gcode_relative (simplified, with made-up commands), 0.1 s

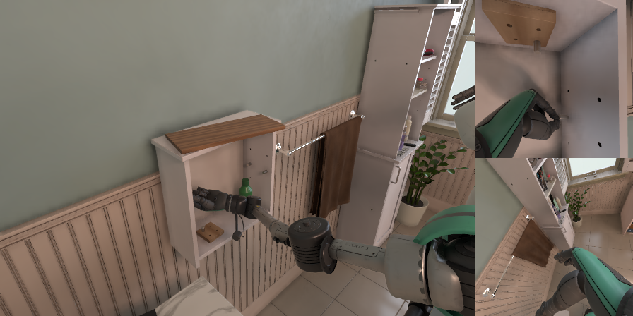R 245 -483 430, 74 36 -57, 12 -90 -42, 96, tips 15 -12 123, 21 106 124, 4 106 125, -13 107 122, -28 104 102. L 744 277 168, 39 73 56, -82 0 58, 0, tips 16 -44 123, 17 -55 126, 6 -44 68, -10 -42 60, -22 -41 54. Camera 46 685 704, 66 -60 -45, -68 -73 -2

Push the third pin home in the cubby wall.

T1 G91 G1 X0.7 Y-5.1 Z-2.0 A0.2 B0.0 C0.0 S96.0
T2 G91 G1 X-0.5 Y10.1 Z0.9
